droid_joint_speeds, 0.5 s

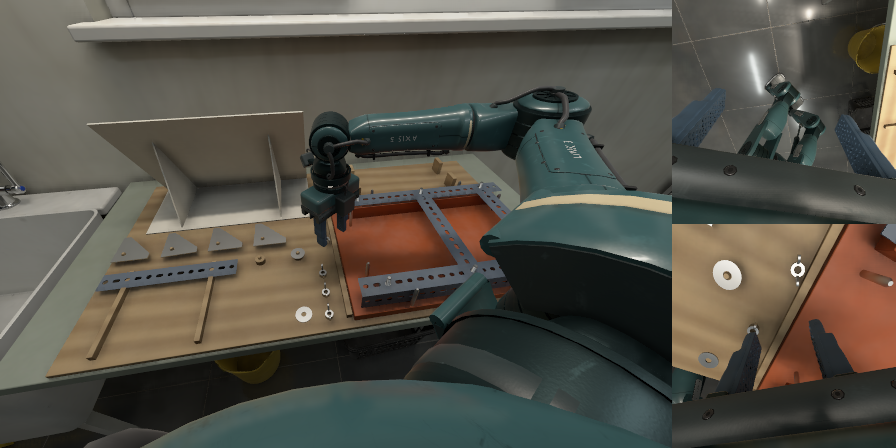R joints 93 66 -98 116 -90 85 41, 401 -290 91, -1 0 -100, 14 -99 0, 49. L joints 170 85 -134 125 -63 115 -98, 279 366 289, 1 0 -100, 62 -78 1, 110. Torso joints 414. Base. Head -39 43. Camera 94 -52 478, 57 -46 -68, -63 -78 0

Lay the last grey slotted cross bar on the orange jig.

[-0.09, -0.76, 0.07, -0.48, 0.01, -0.01, -0.33, 0.55, 0.00, 0.00, 0.00, 0.00, 0.00, 0.00, 0.00, 0.00, 0.000, 0.000, 0.000, 0.000, 0.00, 0.00]
